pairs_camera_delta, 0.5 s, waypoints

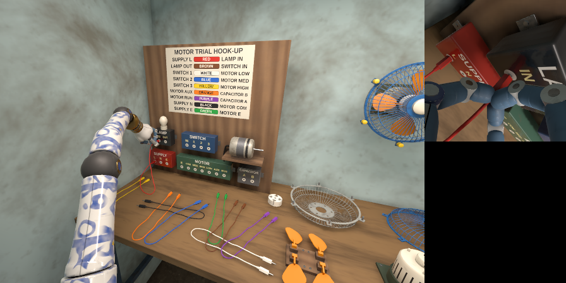R -301 3 999, 28 44 85, 93 -33 -14, 0, tips 0 -9 133, 2 2 129, -10 6 133. Base. Camera 547, 2 -94 -33

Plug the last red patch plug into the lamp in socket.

position x=+1 y=+0 z=+2 rotation rx=+0.1 ry=+0.0 rz=+0.0 grip=+19 thumb thumb_x=+0 thumb_y=+22 thumb_z=-19 index index_x=-20 index_y=-13 index_z=-24 middle middle_x=+27 middle_y=-16 middle_z=-30 | base forward=+0 left=+0 turn_left=+0.0
